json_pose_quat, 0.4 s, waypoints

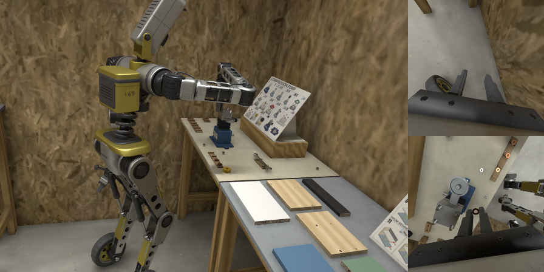R 435 -133 1013, -1 0 -100, -98 -18 1, 15. L 20 360 420, -22 40 -89, 83 56 4, 40. Base. Camera -707 -1142 1448, 67 64 -36, 72 -69 11
{"right": {"position": [0.435, -0.133, 1.013], "rotation": [0.003, 0.767, -0.641, -0.002], "gripper": 0.015}, "left": {"position": [0.020, 0.360, 0.420], "rotation": [0.197, -0.450, -0.861, -0.129], "gripper": 0.040}, "base": [0.000, 0.000, 0.000]}

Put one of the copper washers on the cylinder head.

{"right": {"position": [0.498, -0.086, 1.022], "rotation": [-0.001, 0.527, -0.850, 0.000], "gripper": 0.012}}
